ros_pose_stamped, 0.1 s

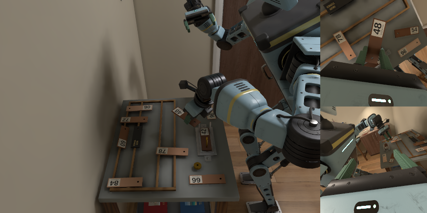R 370 -215 271, -14 98 -15, 98 11 -19, 110. L 440 252 105, 31 -31 -90, -71 -71 0, 35. Base. Camera 467 990 754, 9 -78 -62, -100 -5 -9
right_pose: {position: {x: 0.3700, y: -0.2148, z: 0.2713}, orientation: {x: -0.550, y: -0.524, z: -0.379, w: 0.529}}
right_gripper: {position: 0.1100}
left_pose: {position: {x: 0.4402, y: 0.2524, z: 0.1052}, orientation: {x: 0.901, y: -0.372, z: 0.208, w: 0.088}}
left_gripper: {position: 0.0349}
base: {forward: 0.0000, left: 0.0000, turn_left: 0.000}

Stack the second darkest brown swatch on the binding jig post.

right_pose: {position: {x: 0.3701, y: -0.2149, z: 0.2712}, orientation: {x: -0.550, y: -0.524, z: -0.378, w: 0.530}}
left_pose: {position: {x: 0.4300, y: 0.2625, z: 0.1049}, orientation: {x: 0.865, y: -0.445, z: 0.205, w: 0.107}}
left_gripper: {position: 0.0254}
